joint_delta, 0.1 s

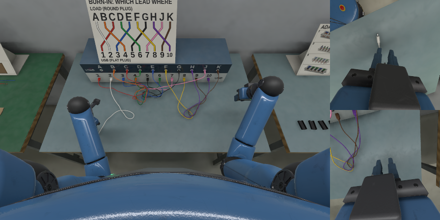R joints 24 9 118 9 -106 -20, 503 -367 161, 38 0 -93, 0 -100 0, 21. L joints 21 -3 116 -11 -111 124, 379 370 69, -2 18 -98, 52 84 14, 21. Torso joints 696. Base. Head 0 62. Camera 95 0 803, 47 0 -88, 0 -100 0

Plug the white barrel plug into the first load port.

R500500499500500500500 L515475527515502598500 B500500500 E499500
